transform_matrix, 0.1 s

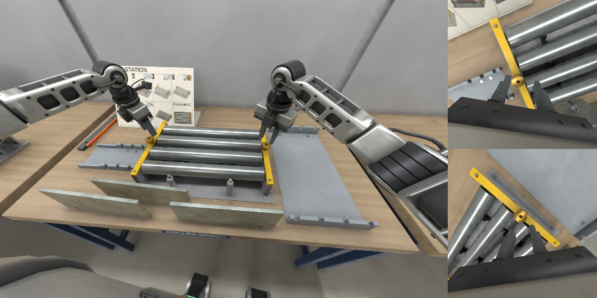R 530 -54 158, 6 3 -100, -48 -88 -5, 30. L 498 382 149, 15 -5 -99, -46 -89 -2, 46. Base. Head 11 46. Camera 119 16 502, 68 14 -72, 20 -98 0
right matrix: 0.875 -0.481 0.056 0.530 -0.482 -0.876 0.027 -0.054 0.037 -0.050 -0.998 0.158; gripper: 0.030
left matrix: 0.874 -0.464 0.147 0.498 -0.461 -0.886 -0.054 0.382 0.156 -0.021 -0.988 0.149; gripper: 0.046
base: 0.000 0.000 0.000
head: 0.200 0.801

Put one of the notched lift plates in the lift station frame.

right matrix: 0.939 -0.334 0.087 0.512 -0.340 -0.938 0.065 -0.046 0.060 -0.090 -0.994 0.157
left matrix: 0.906 -0.344 0.246 0.492 -0.337 -0.939 -0.071 0.373 0.255 -0.018 -0.967 0.168
